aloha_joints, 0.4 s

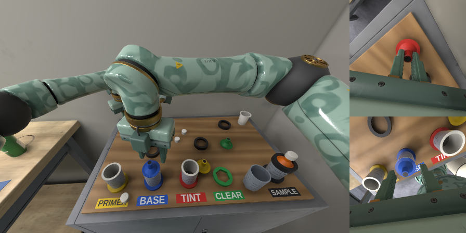R joints 115 6 -85 105 -112 113 -101, 366 44 143, 0 0 -100, -27 -96 0, 49. L joints 108 23 -103 60 -111 102 -137, 634 194 52, 0 0 -100, 63 -78 0, 16. Torso joints 271. Base. Camera 181 -4 419, 79 -4 -62, -6 -100 0
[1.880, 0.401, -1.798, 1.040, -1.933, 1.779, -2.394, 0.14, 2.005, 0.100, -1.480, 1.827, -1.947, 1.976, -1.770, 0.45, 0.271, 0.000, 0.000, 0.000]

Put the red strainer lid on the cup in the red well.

[1.930, 0.440, -1.746, 1.312, -1.966, 1.839, -2.325, 0.00, 2.029, 0.324, -1.526, 1.831, -1.937, 1.994, -1.902, 0.68, 0.272, 0.000, 0.000, 0.000]
